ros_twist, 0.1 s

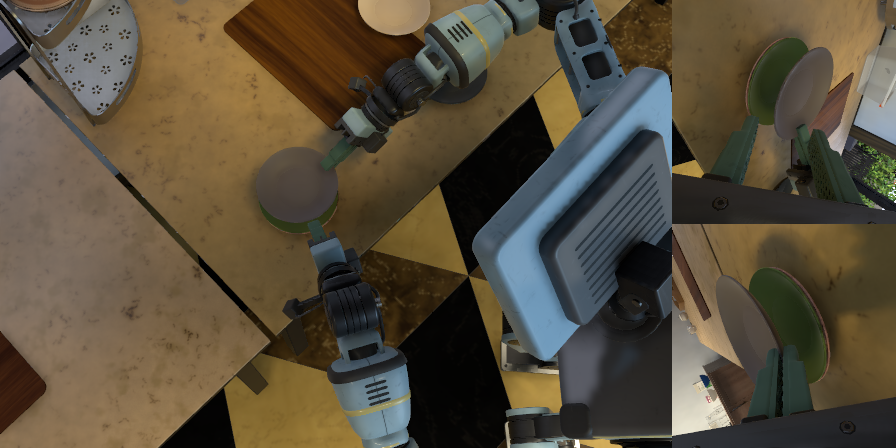R 562 -333 831, 67 47 -57, -48 -32 -82, 2. L 575 -162 892, 27 -73 -63, 25 -58 78, 45. Camera 518 232 2097, 2 -33 -94, -100 -1 -2

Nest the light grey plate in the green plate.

right_twist: {linear: {x: -0.003, y: 0.000, z: -0.005}, angular: {x: -0.06, y: 0.00, z: 0.00}}
right_gripper: {position: 0.000}
left_twist: {linear: {x: -0.001, y: -0.002, z: 0.000}, angular: {x: 0.00, y: 0.00, z: 0.00}}
left_gripper: {position: 0.045}
